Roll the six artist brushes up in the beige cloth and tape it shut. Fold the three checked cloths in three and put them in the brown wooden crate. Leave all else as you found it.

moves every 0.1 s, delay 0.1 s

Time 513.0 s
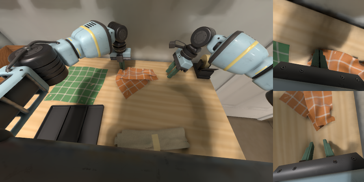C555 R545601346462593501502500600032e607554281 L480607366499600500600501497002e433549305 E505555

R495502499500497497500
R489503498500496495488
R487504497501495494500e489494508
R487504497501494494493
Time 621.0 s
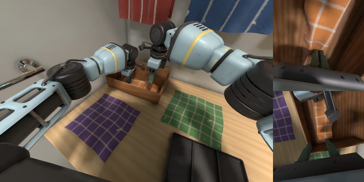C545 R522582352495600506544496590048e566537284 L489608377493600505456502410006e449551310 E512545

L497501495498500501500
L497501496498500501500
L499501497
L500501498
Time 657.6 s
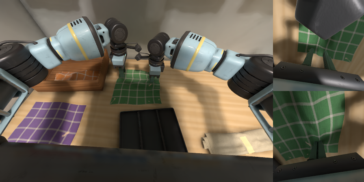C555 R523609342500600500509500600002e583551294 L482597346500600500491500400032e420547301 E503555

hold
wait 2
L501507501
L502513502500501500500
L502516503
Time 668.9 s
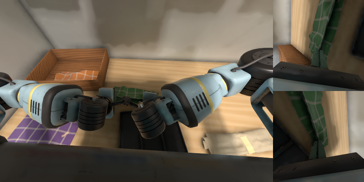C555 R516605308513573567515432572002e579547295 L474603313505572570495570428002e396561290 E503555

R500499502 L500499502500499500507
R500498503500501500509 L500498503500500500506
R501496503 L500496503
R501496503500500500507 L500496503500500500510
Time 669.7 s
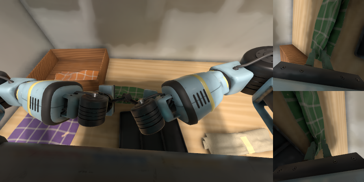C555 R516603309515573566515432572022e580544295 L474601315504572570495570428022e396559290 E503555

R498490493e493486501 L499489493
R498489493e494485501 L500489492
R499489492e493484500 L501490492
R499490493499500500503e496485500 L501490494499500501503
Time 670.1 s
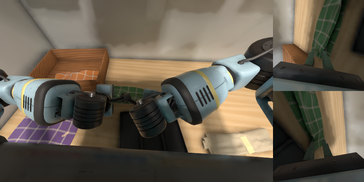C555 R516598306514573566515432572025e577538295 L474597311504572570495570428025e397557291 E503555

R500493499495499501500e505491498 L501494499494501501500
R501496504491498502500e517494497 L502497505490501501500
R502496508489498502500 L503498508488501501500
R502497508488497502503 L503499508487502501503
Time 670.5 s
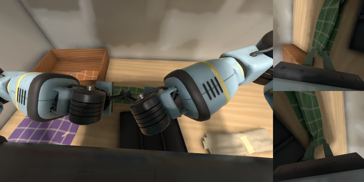C555 R516595306512579560515439578028e582534294 L475594312504578562494562422028e397554292 E503555

R501497507488497502500 L503498508487502501500e499490501
R501497507488498502500 L503499507487501501500e501490502
R501497507488498502500 L504498507487501500500
R502498507488497502500 L504498508487502500500
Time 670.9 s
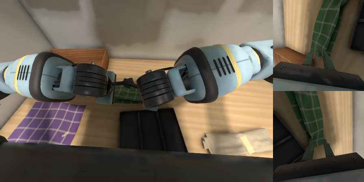C555 R516594310508589545513454588031e588534292 L476594315504589545491545411031e397551292 E503555

R501499508488498502500 L503500509488501501500
R500501510488500502503 L503502510488500501503
R500502511488500501500 L503502511489500501500
R500502511489500501500 L503502511489500501500
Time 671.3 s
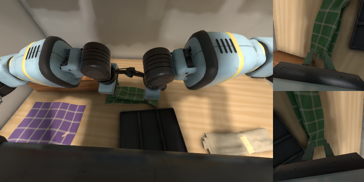C555 R517594313504596528513471595034e591535291 L478594319503596528489528405034e400550294 E503555

R500502510489500502500 L503502510489500501500
R500502510489500502500 L502502510488500501500
R500501510489500501500 L502502511488500501500
R499501510488500501500 L503502511489500501500
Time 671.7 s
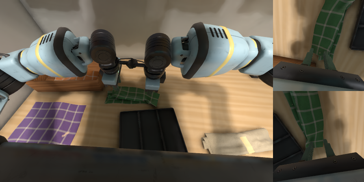C555 R517595318502599512513488598034e589538292 L479594323501599511489511401034e405551296 E503555

R500501510488500502500 L503502510489500502500
R500501510490500502500 L502501510490500502500
R500500506494500501500 L502500506494500501500
L500500502498500500500
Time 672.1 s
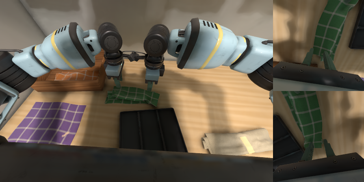C555 R516595322499600496513504599034e587540293 L480595328499600495489495401034e411551298 E503555

hold
hold
R500505502499500500500 L501504502497499500500
R500509504497500500497 L502508504494499500497
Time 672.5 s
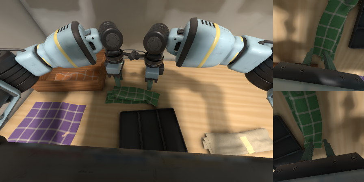C555 R517595322499600495513505599034e586541293 L480595328499600494489494401034e411551299 E503555

R499511504496500500500 L502509505494498501500
R499510504496500500500 L501508505494498501500
R499509503496500501500 L501508505493498501500
R500509503496500501500e496503501 L501508505494498500500
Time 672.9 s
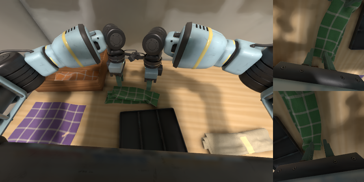C555 R516600324499599489513511599031e584544294 L481599330499599484492484402031e416553300 E503555

R500509502 L502508503496499500500
R500507500499500500500 L501509501498500500500
R500507498499500500500 L500509499498500500500
R500507498498500500500 L500508499
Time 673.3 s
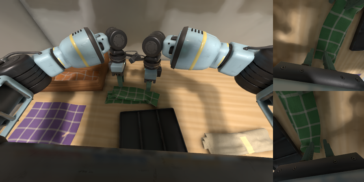C555 R516603324498599485513515598031e583545294 L481603331499598478493478403031e418555300 E503555

R500508499 L500508499499500500500
R500507499499500500500 L500508499499500500500
R500504499499500500500 L500505499
hold
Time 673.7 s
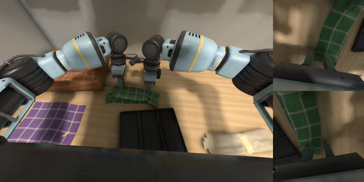C555 R516606324498599483513517598031e583547294 L481606331499597476493476403031e418557299 E503555

hold
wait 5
L500500499
hold
L500501500
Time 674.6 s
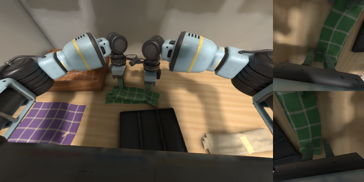C555 R516607324499599483513517598031e583547294 L481606330499597476493476403031e418557299 E503555

L500502500
L500502498
L499501496
L499501495
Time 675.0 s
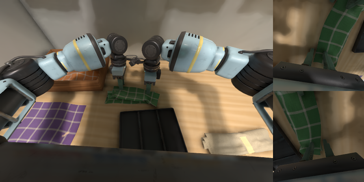C555 R516607324499599483513517598031e583547294 L481607330499597476493476403031e417557299 E503555

L499501495
L499501495
L499501494
L499501494
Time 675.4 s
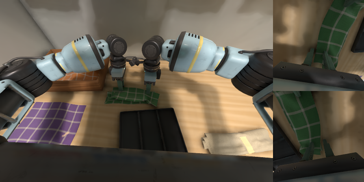C555 R516607324498599483513517598031e583547294 L481607328499597477493477403031e416558299 E503555

L499501494
L499500494
L499500494
L499500494
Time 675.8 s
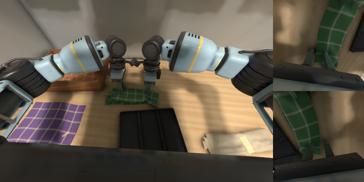C555 R516607324498599483513517598031e583547294 L480607325499597477493477403031e414558298 E503555

L499501495
L500501495
L500501494
L499501494
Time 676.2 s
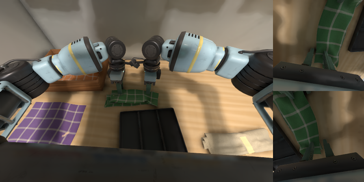C555 R516607324498599483513517598031e583547294 L480607323499597477493477403031e413559298 E503555

L499501494
L499501496
hold
hold
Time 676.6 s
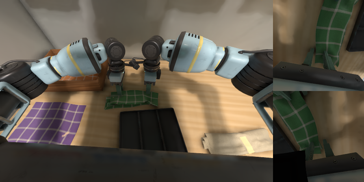C555 R516607324498599483513517598031e583547294 L480607321499597477493477403031e412559297 E503555

R503496498501499500500 L498496499500498501500
R506493496502499500500 L496492499500496501503
R508491495502500501500 L495489500501495500500
R509492495502500501500 L495490501502495500500
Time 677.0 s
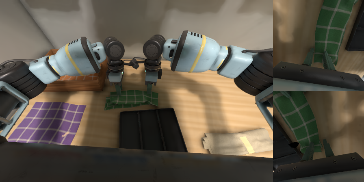C555 R518605323499599484512516598031e585546293 L479605321499597477496477403032e412558297 E503555

R510496495503500500500 L493494500504496500500
R511500494504501499500 L491498499505498500500
R512502493505502499500 L490501498505498500500
R513502493505502499500 L490501498505498500503
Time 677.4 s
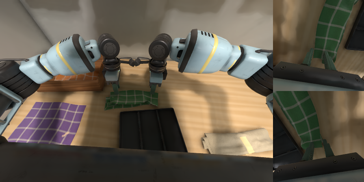C555 R522603320498599490513510599031e593545291 L475603321500599483502483401034e406557295 E503555

R513502493504502499500 L490502498505497500500
R511503493504501500500 L491502498505498500500
R507505495503500500500 L494505499504499501500
R503508497502500499500e505499498 L497507499503500501500
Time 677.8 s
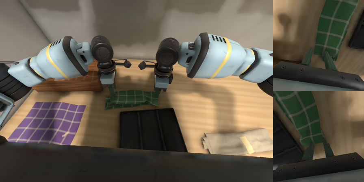C555 R527604317499600497515503599031e599545288 L471604320500600491505491401037e401557293 E503555

R501509499502500499500 L499509499502500500500
R500508499502500500500 L500508499502500500500
R500505499 L500505500
R500502500501500500500
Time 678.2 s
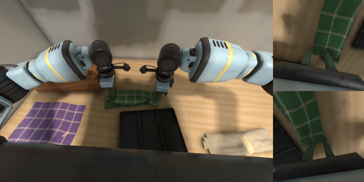C555 R528608316500600500515501599031e599545288 L471607320500600494505494400037e400559292 E503555

hold
R500500500
hold
R500501500 L500501500
R500502500 L500502500
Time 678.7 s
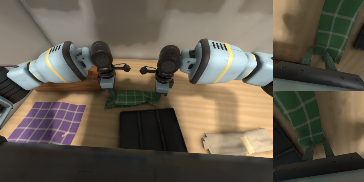C555 R528608316500600500515500599031e599545288 L471607320500600494505494400037e400559292 E503555

R500503500 L500503500
R500503500 L500504500
R500503500 L500504500
R500503500 L500504499
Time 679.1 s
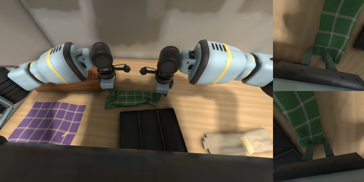C555 R528609316500600500515500599031e599546288 L471608320500600494505494400037e400559292 E503555

hold
R500503500500500500495 L500503499499500500496
hold
R500503500500500499497 L500503498499500500492
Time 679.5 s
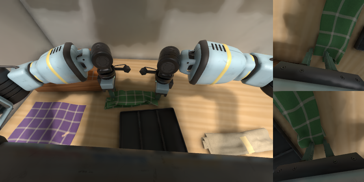C555 R528609316499600500515500599026e599546288 L471608320500600495505495400034e400559292 E503555

R501503499 L500503497
R501503499500501500496 L500503497499500500497
R500502499 L500503497
R500502499500500500497 L500503497500500500494
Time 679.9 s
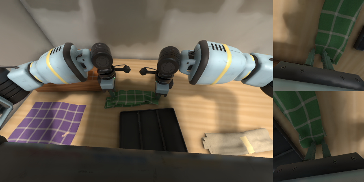C555 R528609316499600500515500599020e599546288 L471608319500600494505494400024e400559292 E503555

R500503499 L500503496
R500503499500500499496 L500503498499500500497
L500503498
R500503500500500500497 L500503498500500500495
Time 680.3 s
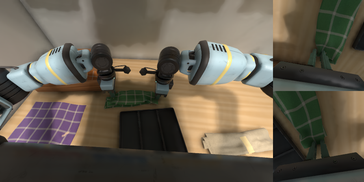C555 R528609316500600500515500599013e599546288 L471608318500600494505494400015e400560292 E503555

R500503499
R501503499500500500497 L500503499500500500497
L500503498
R500502500500500499495 L500503498500499500495
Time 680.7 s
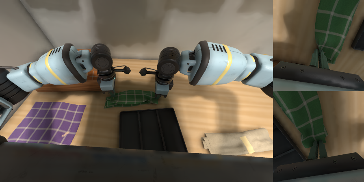C555 R528609315499600500515500599007e599546288 L471608317500600494505494400005e399560292 E503555

R500503499 L500503498
R500503498 L500503498500500500500
R500503498500500500500
L499503498
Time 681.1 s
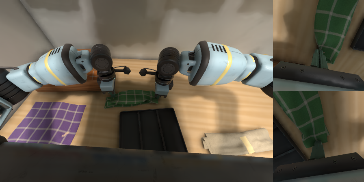C555 R527609315500600500515500599000e599546288 L471608317500600494506494400002e399560292 E503555

hold
hold
hold
R500498500
R501497500500500500507
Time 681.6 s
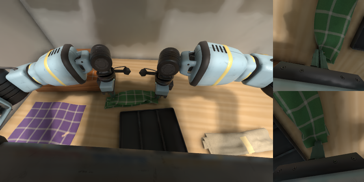C555 R527609314500600500515500599000e599546288 L471608316500600494506494400002e399560292 E503555

R500495500500500500500
R500494500500500500511
R500495503498500500500
R500497506496500500511
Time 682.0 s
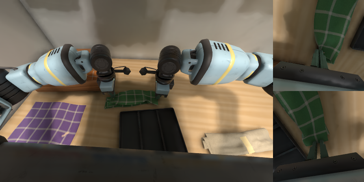C555 R528606314499600500515500599014e599545288 L471608316500600494506494400002e399560292 E503555

R500499507496500500500
R500499507496500500511
R500499507496500501500
R499499506496500501500
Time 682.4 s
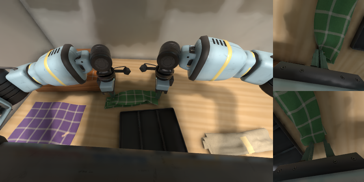C555 R528606317499600494515506599036e597545289 L471608316500600494506494400002e399560292 E503555

R500502504
R500505501
R500507500
R500506500
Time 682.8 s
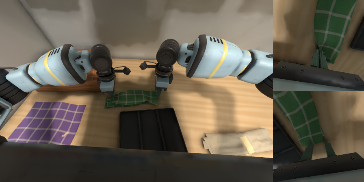C555 R528607319499600491515509598036e597546289 L471608316500600494506494400002e399560292 E503555

R500504501
hold
hold
hold
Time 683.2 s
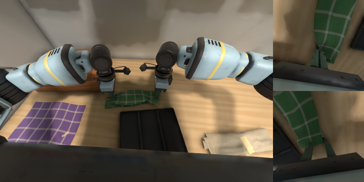C555 R528608319499600491515509598036e597547289 L471608316500600494506494400002e399560292 E503555

R500501500
R500502500
R500503500
R500503500
R500503499
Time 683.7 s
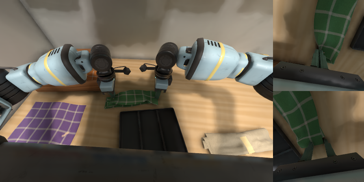C555 R528609319499600491515509598036e597547289 L471608316500600494506494400002e399560292 E503555

hold
hold
hold
R500503499499500500496
hold
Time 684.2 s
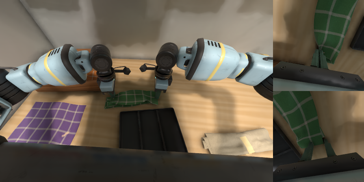C555 R528609319498600492515508598037e597547289 L471608316500600494506494400002e399560292 E503555

R500503498499500500495
R499503497
R499503496499500499493
hold
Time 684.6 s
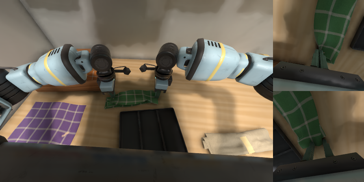C555 R527609318499600491515509598022e597547289 L471608316500600494506494400002e399560292 E503555

R500503498500500500497
R500503498
R500503498500500500496
R500502497
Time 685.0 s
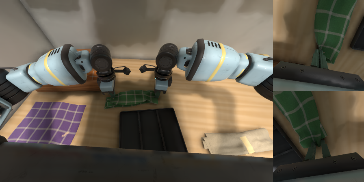C555 R527609317498600491515509598015e597548289 L471608316500600494506494400002e399560292 E503555

R500503498500500500495
R500503498
R500503498499500499497
R500502498
